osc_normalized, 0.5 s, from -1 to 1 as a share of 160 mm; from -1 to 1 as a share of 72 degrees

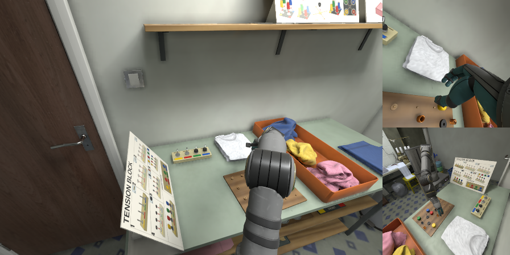R 510 -332 927, 1 0 -100, 88 -47 0, 33, tips 12 17 104, 20 62 105, 6 62 105. Base. Camera 25 134 1481, 80 -22 -56, -27 -96 0

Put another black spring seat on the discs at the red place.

[-0.315, -0.415, -0.208, -0.001, 0.002, -0.090, 0.18, 0.000, 0.000, 0.000, 0.000, 0.000, 0.000, 0.000, 0.000, 0.000, 0.000, 0.000, 0.000]
